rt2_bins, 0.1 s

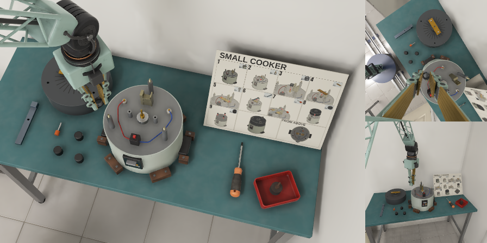R 694 -299 1051, 0 2 -100, 76 -65 -1, 22. Base. Camera 168 -679 2141, 43 10 -90, 24 -97 0

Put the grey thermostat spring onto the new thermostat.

0 134 109 128 128 128 124 255 128 128 128
